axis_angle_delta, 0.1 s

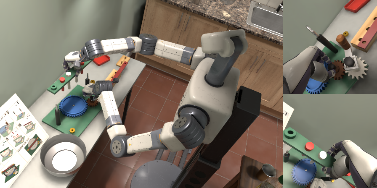R 679 47 308, 3 -1 -100, 100 -6 3, 35, tips 17 22 124, 24 72 125, 5 72 125, -10 43 56, -22 42 51. L 605 -31 75, 0 0 -100, -92 40 -1, 6, tips 16 -32 124, 16 -62 124, 7 -45 62, -10 -43 56, -22 -42 51. Base. Camera 154 828 1227, 14 -66 -74, -91 -38 17

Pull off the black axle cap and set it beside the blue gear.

right position: -0.1 0.0 0.2; gripper: 2.0; thumb: 0.5 4.3 -1.9; index: -0.3 -2.4 -0.8; middle: 0.0 -2.2 -0.9; ring: 0.0 0.0 0.0; little: 0.1 -0.1 0.0
left position: -0.3 0.6 1.4; rotation: 0.26 0.27 0.93 1.3; gripper: 0.0; thumb: 0.3 -2.7 -1.2; index: 0.5 2.6 -1.2; middle: 0.0 0.0 0.0; ring: 0.0 0.0 0.0; little: 0.0 0.0 0.0
base: 0.0 0.0 0.0
